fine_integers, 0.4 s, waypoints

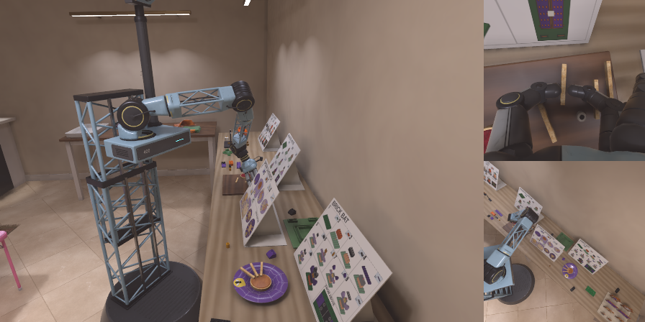R 356 640 24, 49 11 -86, 38 -92 10, 9, tips 0 -17 158, 30 125 157, 0 15 161, -30 125 157. Base. Camera 1153 -839 792, -50 80 -34, 85 52 -2
35558,63957,2367,-29609,-6259,-8194,898,0,-1733,15766,3034,12465,15683,0,1496,16051,-3034,12469,15664,0,0,0

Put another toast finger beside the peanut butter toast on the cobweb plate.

35598,63923,2316,-29623,-6282,-8215,0,0,-1562,15681,3034,12365,15783,0,921,15920,-3034,12369,15764,4,-2,-1
